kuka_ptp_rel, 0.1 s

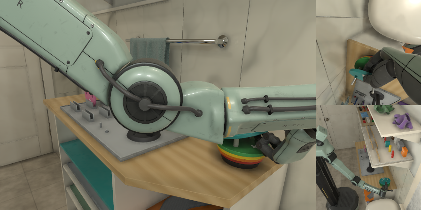R joints 27 44 50 48 -104 80, 727 -88 114, 18 98 -8, 3 -9 -100, 5, tips 19 42 148, 32 65 149, 8 68 149, -13 51 67. Torso joints 579. Base. Camera 224 -427 345, 45 84 -29, 88 -47 1

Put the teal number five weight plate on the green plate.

PTP_REL {A1 -0.89, A2 0.32, A3 1.39, A4 -3.45, A5 -0.93, A6 1.49}
GRIP(0.0)
SET_thumb({thumb_x -3.5, thumb_y -14.5, thumb_z 5.5})
SET_index({index_x 2.3, index_y 6.1, index_z 2.5})
SET_middle({middle_x 0.6, middle_y 7.8, middle_z 3.4})
